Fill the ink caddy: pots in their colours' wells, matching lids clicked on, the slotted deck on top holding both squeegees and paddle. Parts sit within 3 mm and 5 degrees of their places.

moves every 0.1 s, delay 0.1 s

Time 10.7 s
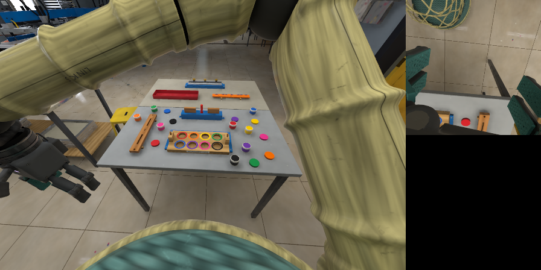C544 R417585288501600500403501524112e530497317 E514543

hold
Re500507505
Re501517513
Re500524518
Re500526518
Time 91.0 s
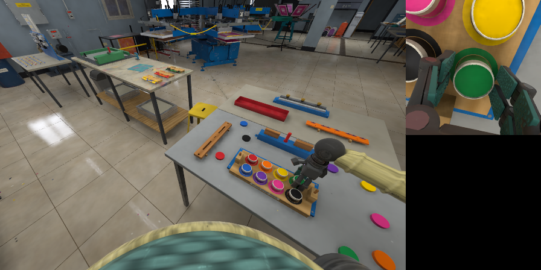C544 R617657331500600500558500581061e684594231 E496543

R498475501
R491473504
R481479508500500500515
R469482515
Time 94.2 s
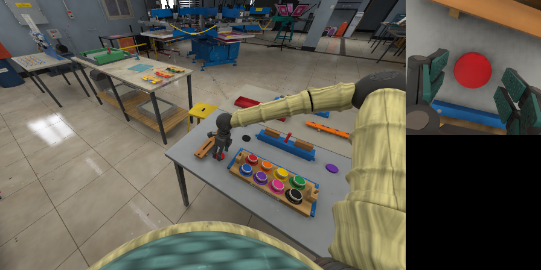C544 R526662377500600500558500581076e626546339 E496543

R499509499e498508503
R499505500
R500502500
hold
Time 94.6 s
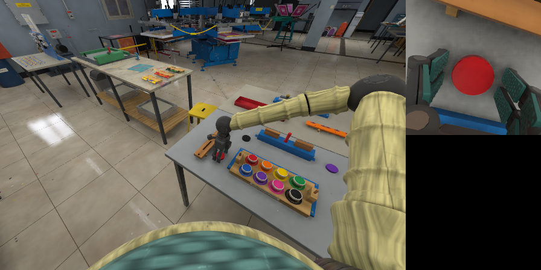C544 R526665377500600500558500581076e626549340 E496543

R499500499500500500469
hold
hold
hold
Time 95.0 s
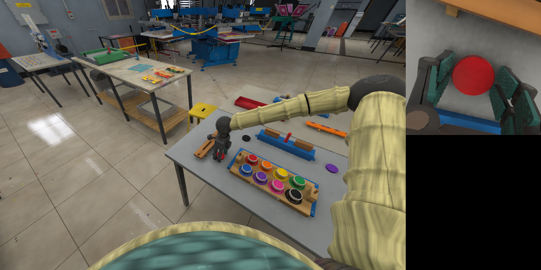C544 R526665377500600500558500581053e626549341 E496543

hold
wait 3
R500486500
R501471499
R506459498
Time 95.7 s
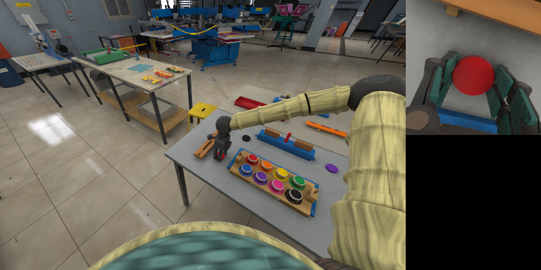C544 R526664377500600500558500581053e626548340 E496543

R512454496
R521455494
R529460491e531488470
R537469489e536496466
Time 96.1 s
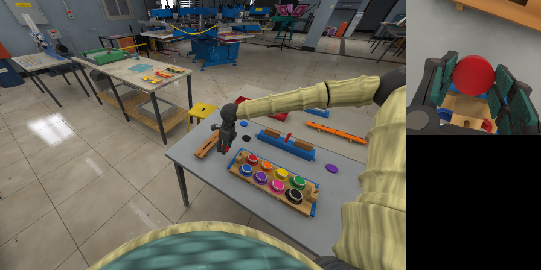C544 R532645376500600501558500581053e634539331 E496543

R544478488
R548488486
R549497486
R548506486
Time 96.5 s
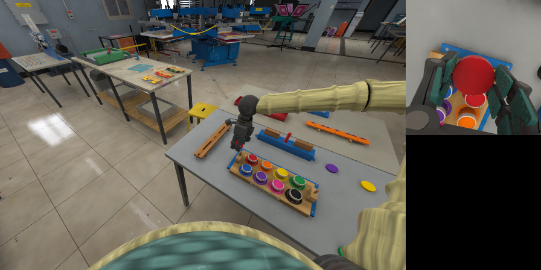C544 R550635371499600500558500581053e650539315 E496543

R544514488
R532518491
R518518494
R506511498
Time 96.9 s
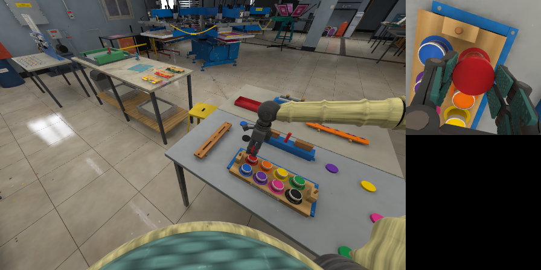C544 R568639365499600500558500581053e663546300 E496543

hold
hold
hold
R500506500
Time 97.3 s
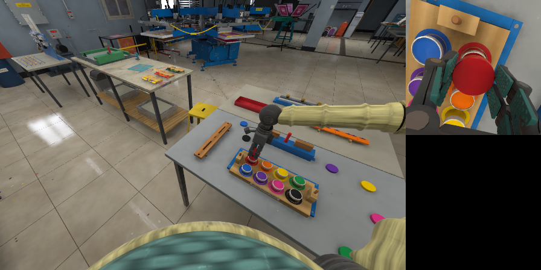C544 R570642365500600500558500581053e664548299 E496543

R500512500e500508503
R499516500
R499518500
R499517500
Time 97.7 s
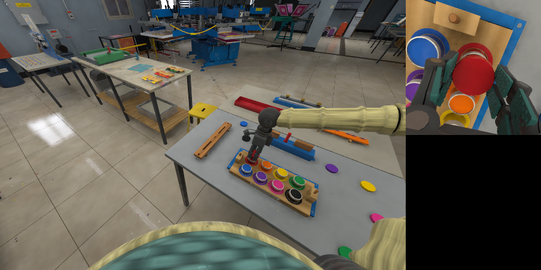C544 R570647365500600500558500581053e664550301 E496543

R499516499
R499514499
R500513500
R500510500
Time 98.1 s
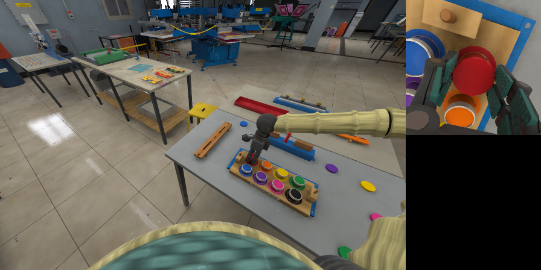C544 R569654365500600500558500581053e663552303 E496543

R500509500
R500499500
R500489500
R499483499
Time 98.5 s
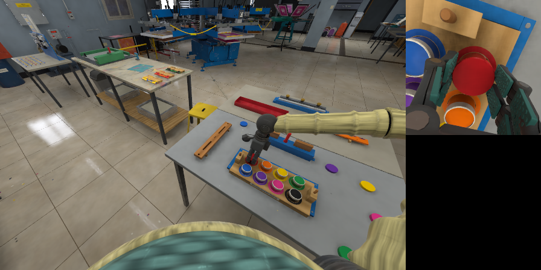C544 R570653365500600500558500581053e663552303 E496543

R499484499
R500491499
hold
hold
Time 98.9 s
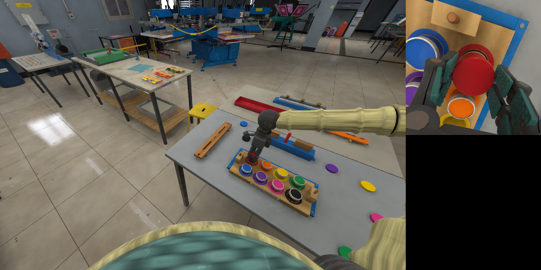C544 R570648365500600500558500581053e664550301 E496543

hold
hold
hold
R499499500
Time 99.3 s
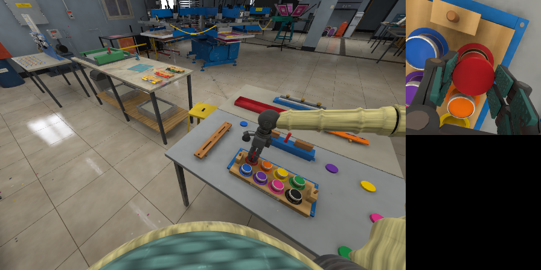C544 R570648365500600500558500581053e664550301 E496543

R498499500
hold
hold
hold
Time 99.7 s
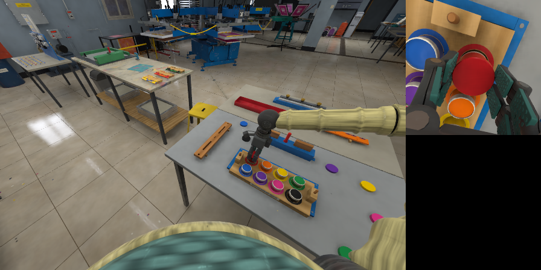C544 R569648365500600500558500581053e663550301 E496543

R499505500
R499509500
R499512500
R499511500
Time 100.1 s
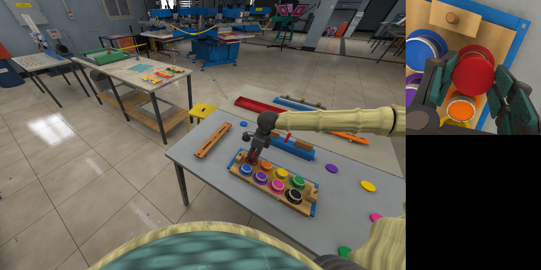C544 R569650365500600500558500581053e663550302 E496543

R500508500
R500503499500500500513
R499501499
hold
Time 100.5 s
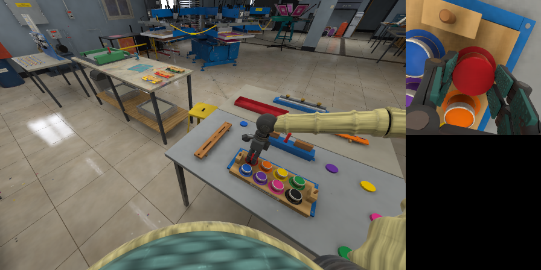C544 R569654365500600500558500581055e663551303 E496543

hold
hold
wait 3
R501500500
hold
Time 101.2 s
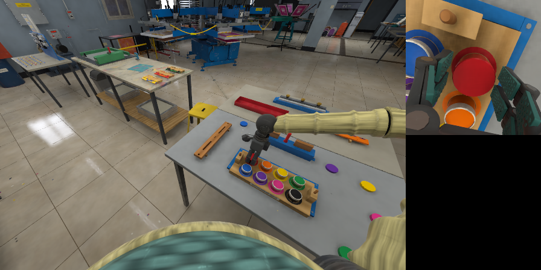C544 R569654365500600500558500581066e663551303 E496543

hold
hold
R499488500
R499477502
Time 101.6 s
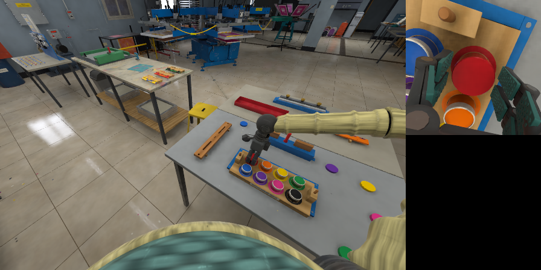C544 R570654365500600500558500581066e663551303 E496543

R500476512
R502482525500500500510e494495507
R503489539e489496515
R505496547
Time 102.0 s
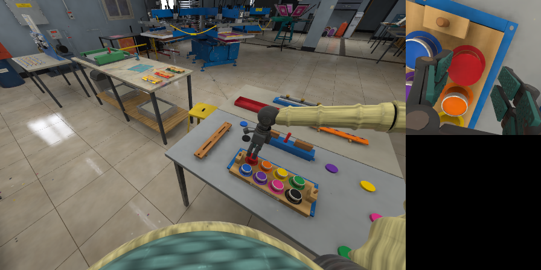C544 R570645371500600500558500581067e662548303 E496543

R505500551
R505502552
R505504552
R505505552
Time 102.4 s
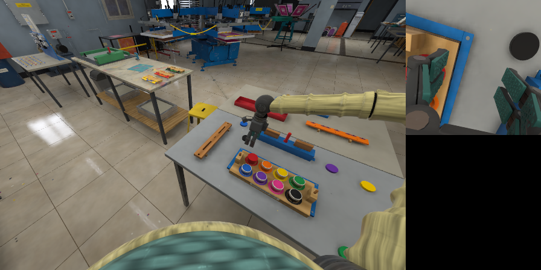C544 R572644391500600499558501581076e654546313 E496543

R504506552
R504507552e476507527
R504508551e476512527
R505509551
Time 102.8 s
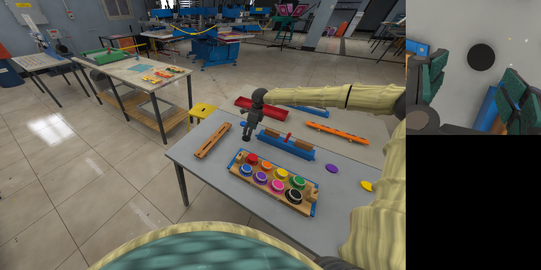C544 R574647414500600499558501581076e644548325 E496543

R505510551
R505512551
R504513549
R504513545
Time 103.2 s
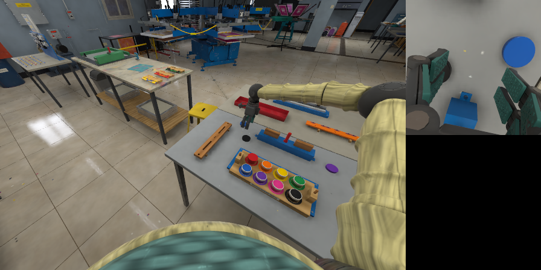C544 R576651436499600499558501581076e632553337 E496543

R504512535
R503511523
R501506511
R500502503
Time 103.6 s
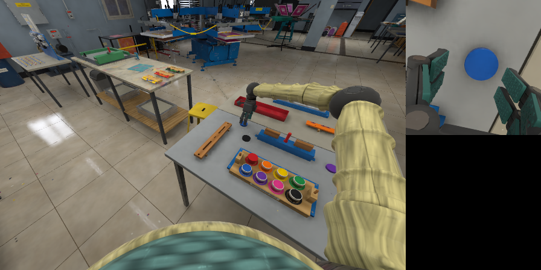C544 R578657451499600499558501581076e621560345 E496543

hold
hold
R499506502
R499512505
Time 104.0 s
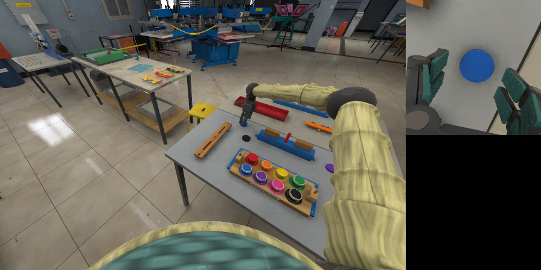C544 R578657452500600500558500581076e620561346 E496543

R499515504
R501514501
R501512499
R501509499
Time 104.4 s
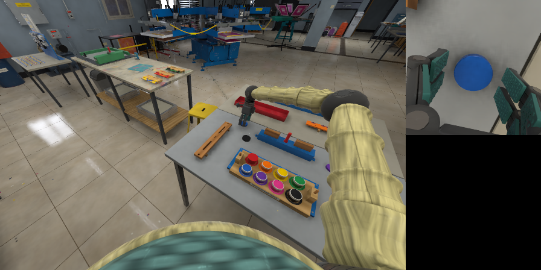C544 R578663453500600500558501581076e618564347 E496543

hold
hold
R498499500500500500469
hold
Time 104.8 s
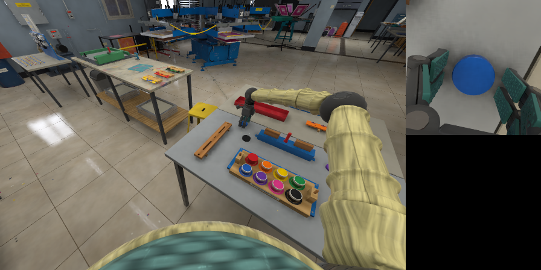C544 R578666453500600500558500581076e618566348 E496543

hold
hold
hold
hold
R499490495500500500490
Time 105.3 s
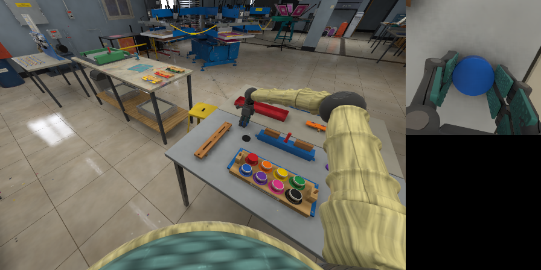C544 R578666454500600500558500581053e618566348 E496543

R498481489
R495475474
R491476460
R490477452
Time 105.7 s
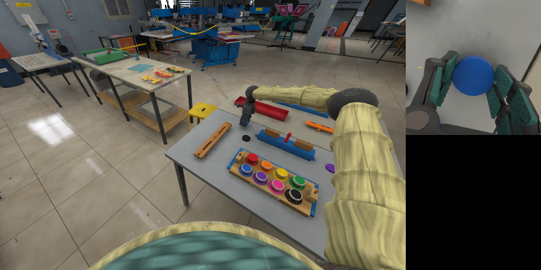C544 R577660448500600500558500581053e623560344 E496543

R490479449
R489481449
R489482448
R489483447
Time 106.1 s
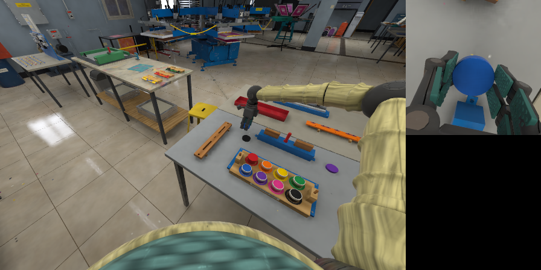C544 R573650427500600501558499581053e636550333 E496543

R490484446
R490485446
R489486447
R489487447e520496476
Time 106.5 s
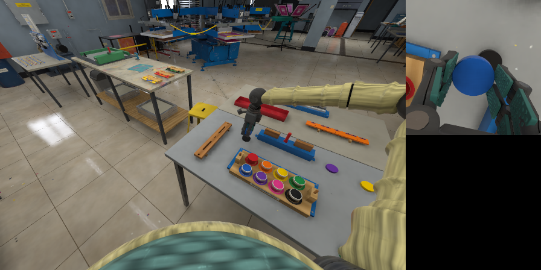C544 R569643405500600501558499581053e646545321 E496543

R489488446e519498477
R489490445e518498477
R488490446e514497480
R487493446e514500481
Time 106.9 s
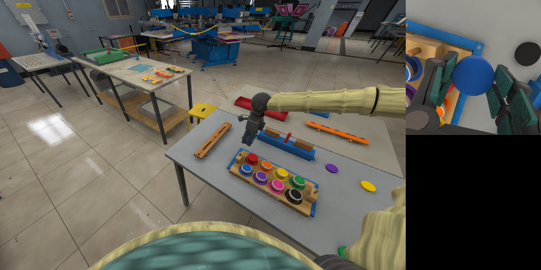C544 R564638382500600501558499581053e655543311 E496543

R488496446e512502483
R489502447e511504485
R491508451
R493514465
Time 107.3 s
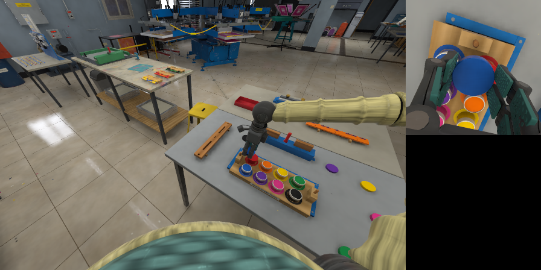C544 R559636359500600501558499581053e661543303 E496543

R495516481
R497512492
R500505497
hold
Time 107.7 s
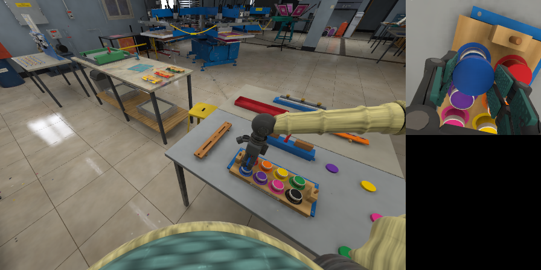C544 R557642348500600500558500581053e662545302 E496543

hold
R498505501
R498512501
R499516501
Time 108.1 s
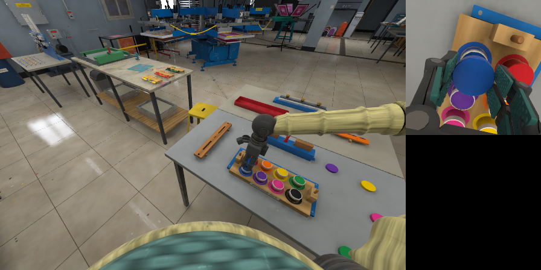C544 R557643348500600500558500581053e662545302 E496543

R500516501
R499516500
R499516500
R500515500
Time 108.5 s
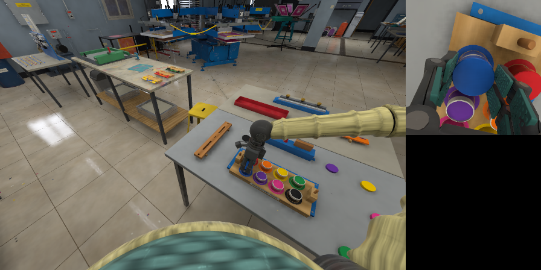C544 R557650349500600500558500581053e660547305 E496543

R500514499
R500510499
R500509499
R500499499
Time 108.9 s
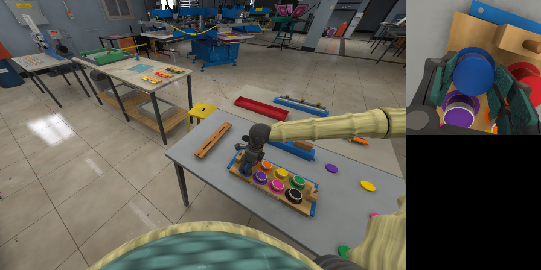C544 R557653349500600501558500581053e660548307 E496543

R500489499e502500496
R499483500
R499485499
R499492499
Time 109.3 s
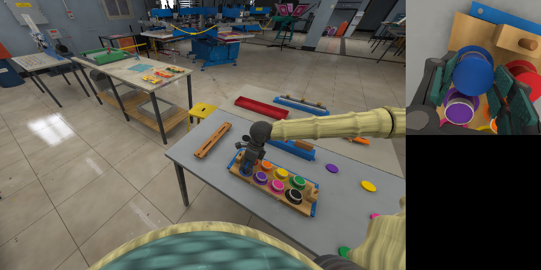C544 R557650349500600500558500581053e661548305 E496543

R500497500
hold
R500499500
hold
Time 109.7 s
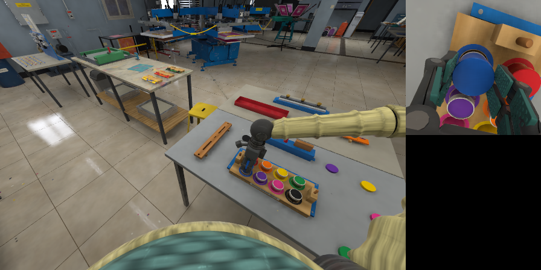C544 R557648348500600500558500581053e661547304 E496543

hold
R499504500
R499508500
R499511500
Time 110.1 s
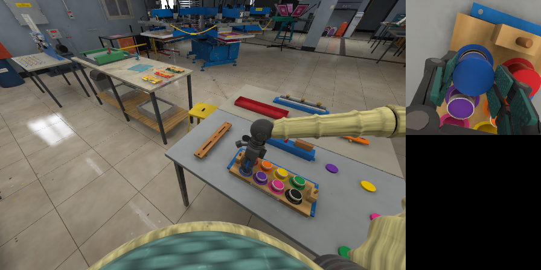C544 R557649348500600500558500581053e661548304 E496543

R499511500
R500508499
R500504500500500500513
hold
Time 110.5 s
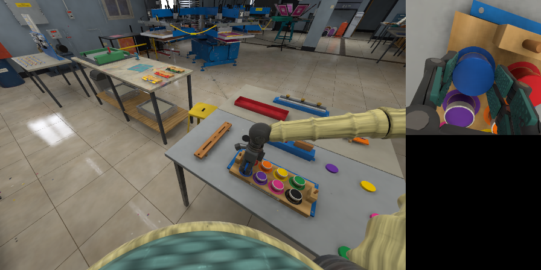C544 R557653348500600500558500581053e660549306 E496543

R499500500
hold
hold
hold
R500488500
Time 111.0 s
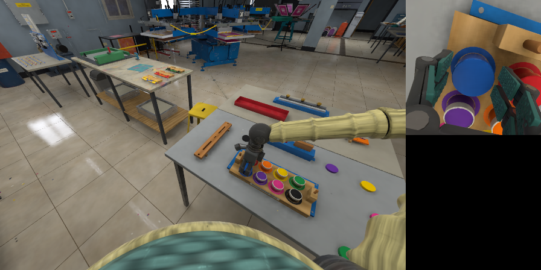C544 R557653349500600500558500581066e660549306 E496543

R499476500
R499473499
R499478499
R499488500
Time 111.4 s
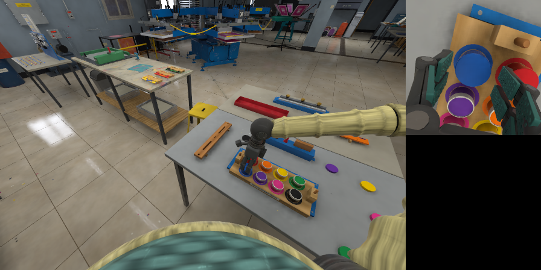C544 R557646349500600500558500581066e661546304 E496543

R500496501
R500500500
hold
R500500499
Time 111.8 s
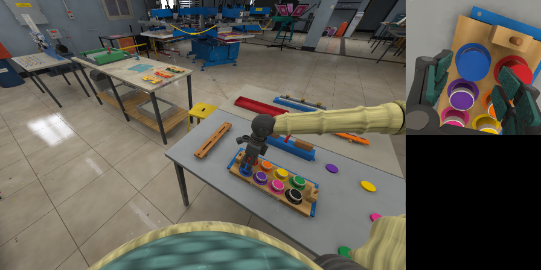C544 R557643349500600500558500581066e661545302 E496543

B498500492
B493500478
R501499498 B488500461
B483501447
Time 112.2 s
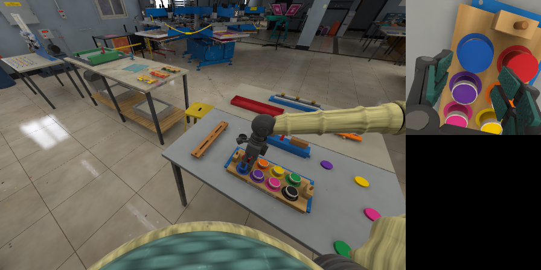C544 R558643348500600499558500581066e660545304 E496543

R501498498 B480501437
B478501431
R500499499 B478502429
B478502431
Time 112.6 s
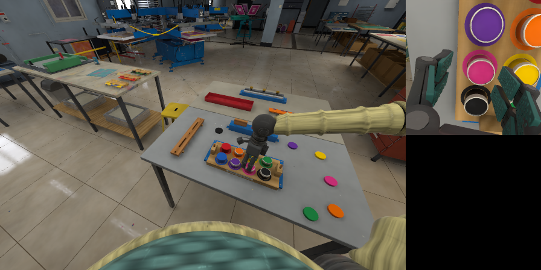C544 R558643348500600500558500581066e659545307 E496543

B480501437
R498500500 B483501448
B487501460
B491500474
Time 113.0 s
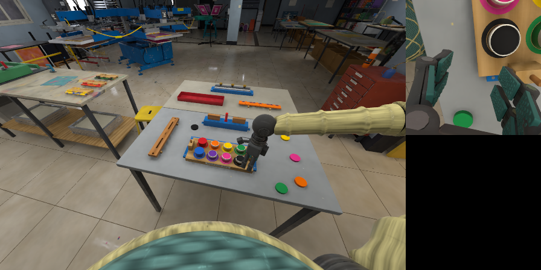C544 R558643348500600500558500581066e660545305 E496543

R498500501
hold
hold
R499500501
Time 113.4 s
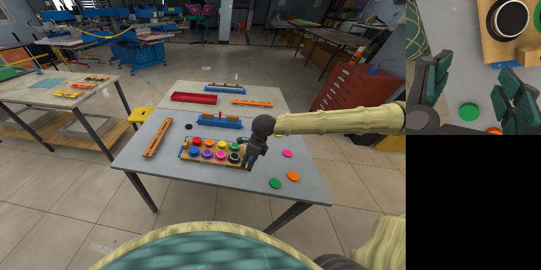C544 R558643348500600500558500581066e662545302 E496543

hold
hold
hold
R510500495500496500510
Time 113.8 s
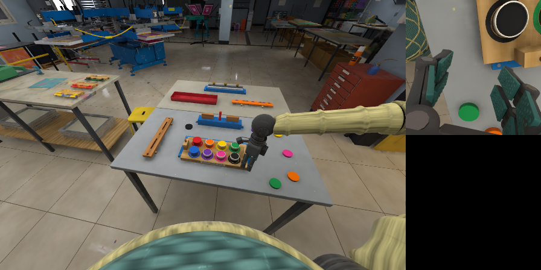C544 R557643349500600500558500581066e662545302 E496543

R522501490500492500500
R534505485500489500500
R540510482500487500500
R541515481500485500500
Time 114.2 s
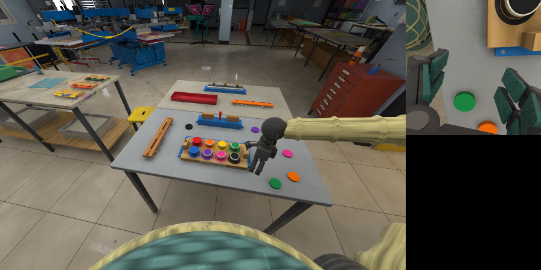C544 R568644344500600500547500588076e668550292 E496543

R541517481500485499500
R540519482500486499500
R536520484500487499500
R527518488500489499500
